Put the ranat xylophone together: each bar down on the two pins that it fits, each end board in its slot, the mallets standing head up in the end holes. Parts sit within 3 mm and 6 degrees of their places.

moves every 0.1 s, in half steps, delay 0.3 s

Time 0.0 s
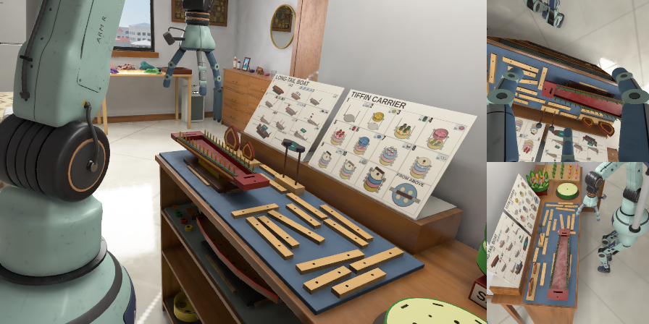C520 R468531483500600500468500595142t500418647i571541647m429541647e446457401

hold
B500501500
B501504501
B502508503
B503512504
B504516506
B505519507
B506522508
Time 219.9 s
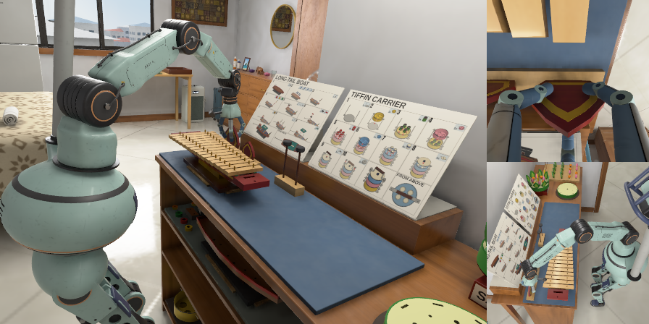C520 R491603618509599506499494600053t500466647i530517647m470517646e446502547

Rt500506500i491495499m508495502
Rt500502500m510495500
Rm511494499
Rm512493497
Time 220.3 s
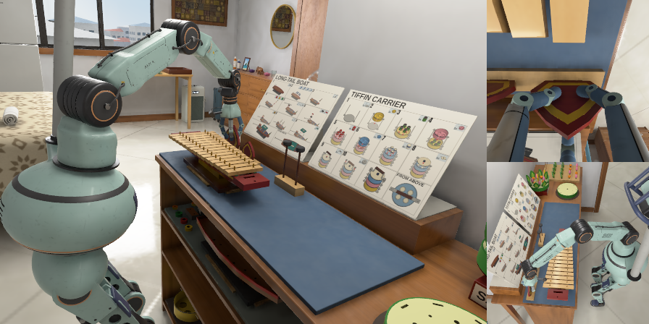C520 R491603618509599506499494600028t500480647i519511647m478512649e446502547

hold
Rm509494497
Rt500500499i498500499m513493494
Ri497500499m515491492
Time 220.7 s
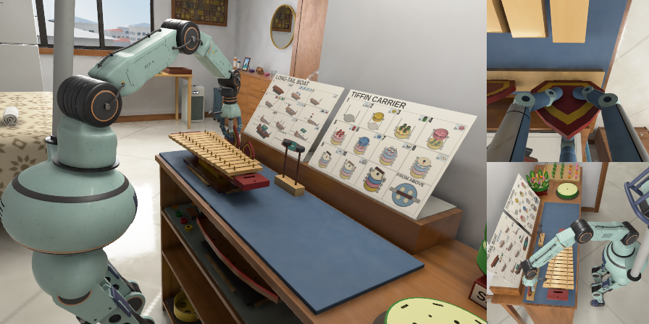C520 R491603618509599506499494600018t500481647i516509647m488507649e446502547

Ri495501499m517491491
R500498500t500502499i494503499m518490489
R500484500t500504499i492504498
R500470500
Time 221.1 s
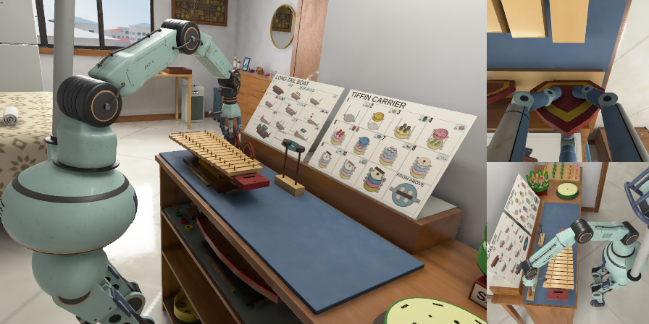C520 R491603618509599506499494600017t500479647i517507647m491505648e446502547

R498462499
R498456499500502500500
R494440498500506500500
R485422497500514500500
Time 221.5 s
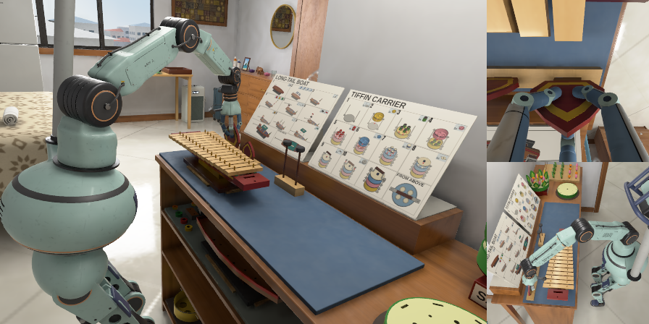C520 R491597618510599506499494600017t500480647i517507647m491505648e445500545

R470418491499530502500
R457424485498544503500
R448440484499552504500
R446460483499556504500
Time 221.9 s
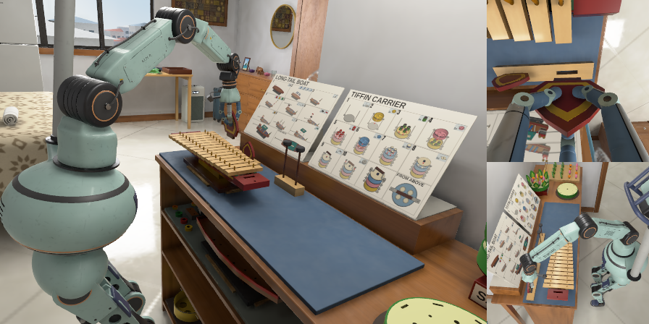C520 R488582617510599505512494599017t500480647i517507647m491505648e441492542

R445472482498556503500
R445480482499556502500
R445486485499556502500
R446492483499556502500
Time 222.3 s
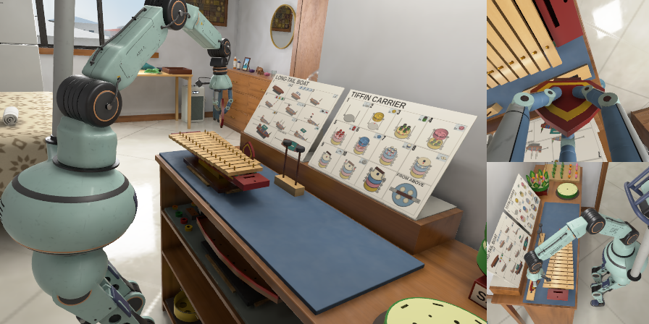C520 R476572612509600500550495586017t500480647i517507647m491505648e435483538

R446496483499556502500
R446496483498554499500
R446498483498554499500
R445502482498556499500
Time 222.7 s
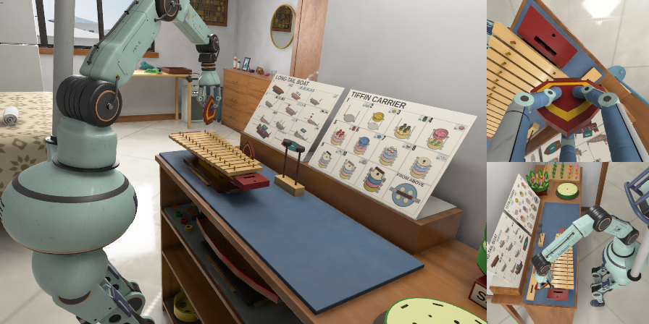C520 R464570609508600497582496558017t500480647i517507647m491505648e430478535

R446512483498554499500
R451520486498550499500
R465530491498536499500
R478534493498522499500
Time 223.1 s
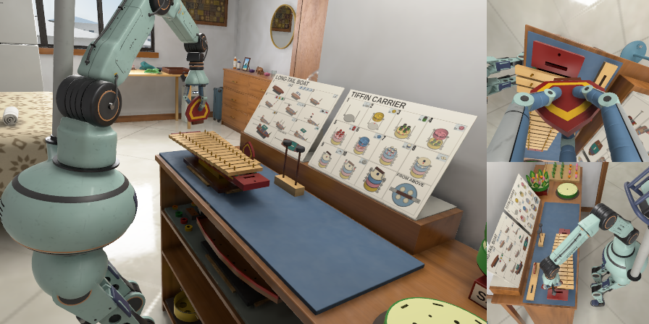C520 R452571604507599493598495520017t500480647i517507647m491505648e425474533

R491526496
R498510499
R500504500
R500504500
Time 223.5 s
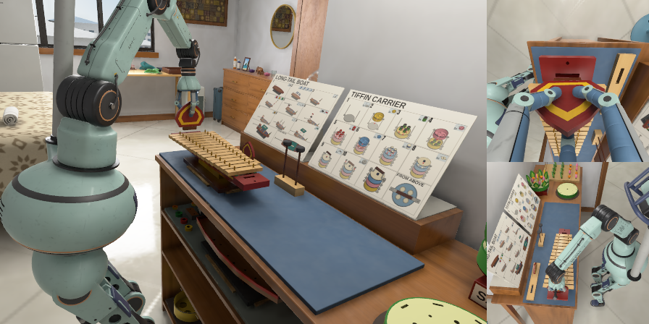C520 R447578603506599490600494501017t500480647i517507647m491505648e423475535

hold
hold
hold
hold
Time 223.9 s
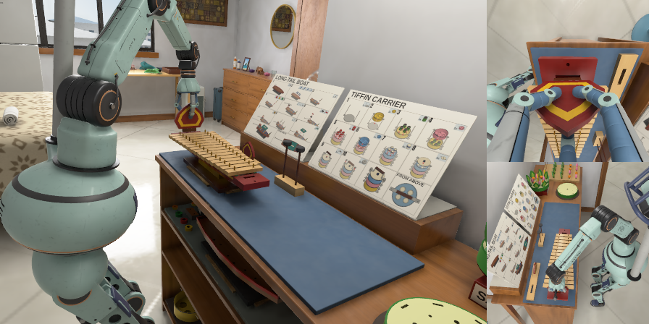C520 R447579603506599490600494501017t500480647i517507647m491505648e424475535

R500500500
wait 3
R501500498500502500500
R501500498500504500500
R503502499500504500500
R503506499
R501508498500502500500
R501508498
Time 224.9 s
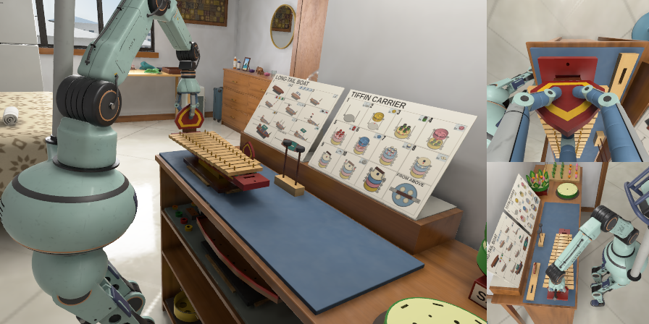C520 R447579603506599490600494499017t500480647i517507647m491505648e424476535

R501508498
R500508500
R500508500
R500510500
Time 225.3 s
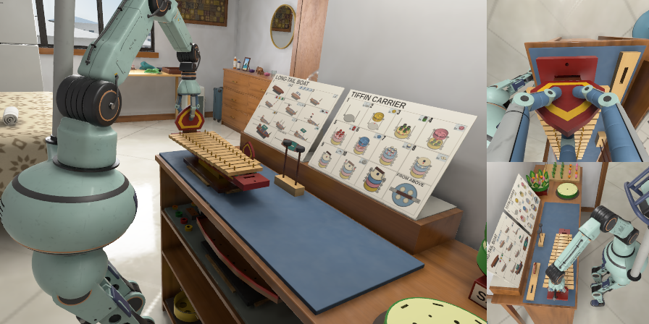C520 R447581602506599490600494498017t500480647i517507647m491505648e424476536

R500510500
R500498500
Rt500501500i497502500m504498498
R500500500t500502500i495503500m505497496
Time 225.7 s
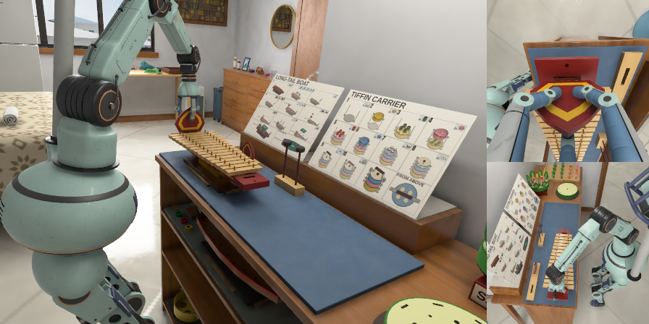C520 R447582602506599490600494498016t500480647i517507647m491505648e424477536

Rt500503499i494504499m507496494
Rt500504499i492505498m509494493
Ri492505498m513492492
R500496500i492504497m516490490
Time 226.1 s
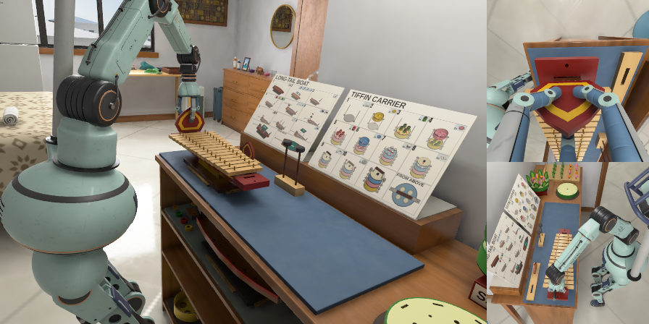C520 R447582602506599490600494498018t500480647i516508647m489506648e424477536

R500490500
R500486500
R500490500t500500499i501498500m506497498
Rt500499499i502497500m510495497
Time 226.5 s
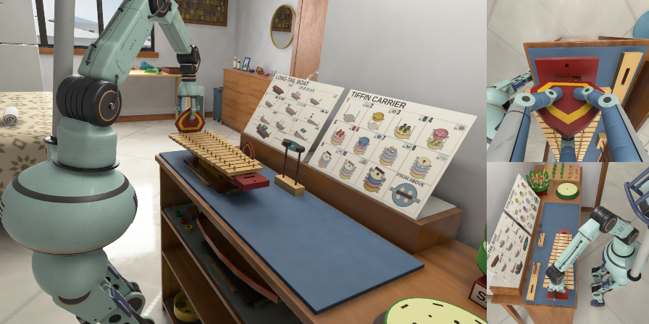C520 R447582602506599490600494498017t500481647i514510647m489506648e424476536

Ri502496501m512494497
Ri499499500m512494496
Rt500502499i495502500m514493493
Rt500504499i490506498m514492491
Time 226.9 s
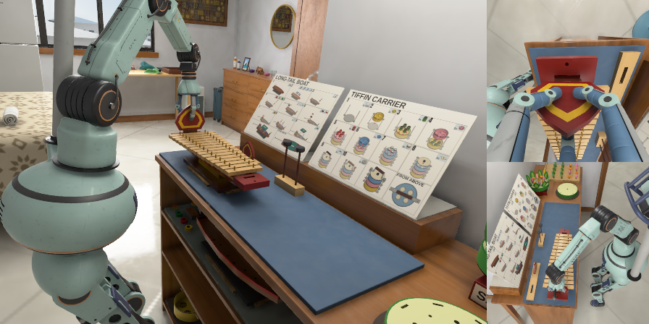C520 R447580602506599490600494498018t500480647i518507647m490506648e424476535

hold
hold
R500498500500502500500t500502500i494503498m502498497
R500498500500504500500t500503500i492504497m501498497
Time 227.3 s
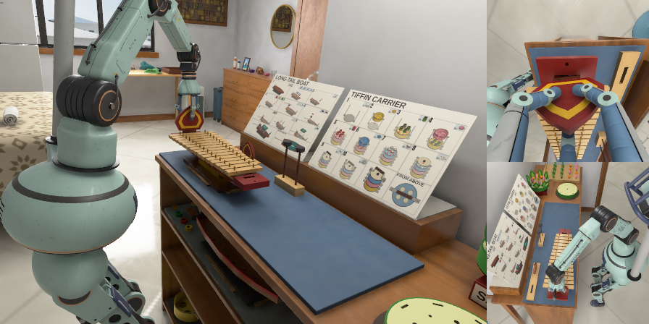C520 R447580602506599490600494498017t500480647i518506648m492505649e424476535

R501500498500504500500t500504500i490505496m501497497
R501500498500504500500i491504496m506495495
R501500498500504500500t500503499m512492493
R500498500500506500500i497499499m514491492
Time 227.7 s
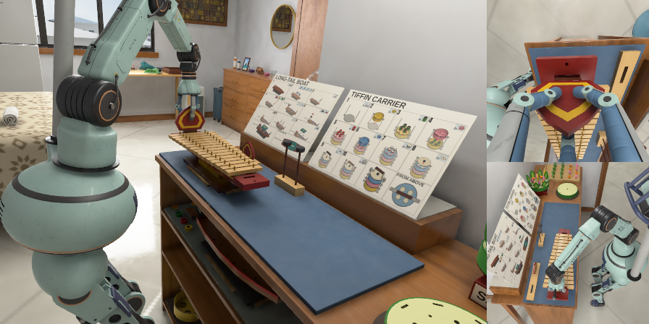C520 R447580602506599490600494496018t500481647i515509646m488507649e424476535

R500500500500506500500
R500500500500504500500
R501500498500504500500
R503500499500506500500
